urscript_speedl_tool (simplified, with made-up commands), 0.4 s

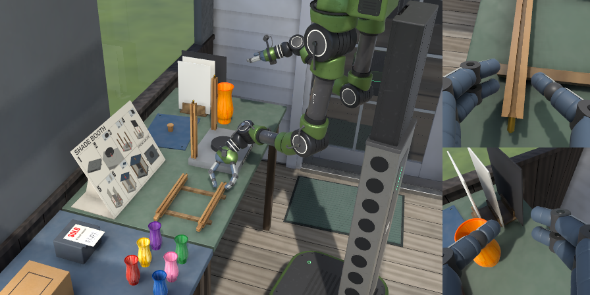R 160 975 2258, -58 47 66, 74 -4 68, 32, tips 0 -25 146, 12 23 146, -12 23 147. L 17 1256 1672, -18 72 -67, -96 4 29, 32, tips 0 25 146, 12 -25 147, -12 -25 147. Base. Camera 2123, 1 54 84, 100 -1 0

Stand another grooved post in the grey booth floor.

right: speedl(in_tool([0.000, 0.000, 0.000, 0.00, 0.00, 0.00]), a=5)
right: rq_move(190)
right: set_thumb([0.000, 0.000, 0.000])
right: set_index([0.000, 0.000, 0.000])
right: set_middle([0.000, 0.000, 0.000])
left: speedl(in_tool([-0.019, 0.000, 0.020, 0.00, 0.00, 0.00]), a=5)
left: rq_move(245)
left: set_thumb([0.000, -0.018, 0.000])
left: set_index([0.000, 0.014, 0.000])
left: set_middle([0.000, 0.014, 0.000])
set_base([0.000, 0.000, 0.000])
